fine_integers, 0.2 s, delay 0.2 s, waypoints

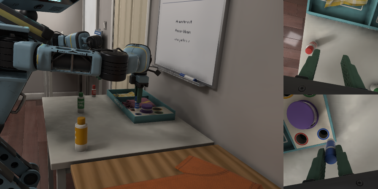R 580 -114 898, -1 1 -100, 0 -100 -1, 20. L 488 302 919, 13 -1 -99, -1 -100 1, 42. Base. Camera 130 -1210 1248, 38 89 -26, 92 -37 7
58000,-11403,89847,-31301,58,199,2022,48795,30249,91900,31271,-106,2082,4201,0,0,0

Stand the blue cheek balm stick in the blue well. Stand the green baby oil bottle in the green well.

59349,-10044,88774,-31383,50,119,1665,47317,34304,90615,31287,-98,2064,4201,2,22,3
